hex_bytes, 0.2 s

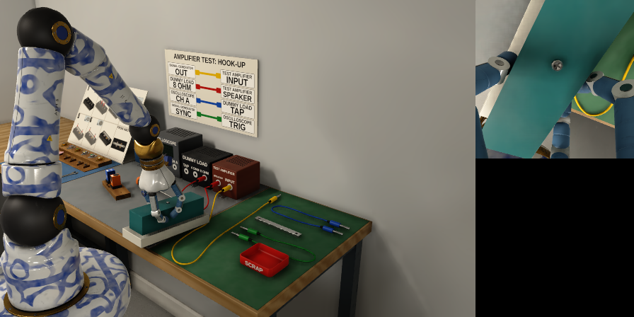R -201 558 1068, 11 99 11, 74 -1 -68, 47, tips 0 -48 146, 12 20 142, -13 19 142. Base. Camera 631, 0 35 94, 100 1 0

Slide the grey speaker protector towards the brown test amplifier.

7FE7FE8048077FB80EC6A800800800800800800800800800800800800
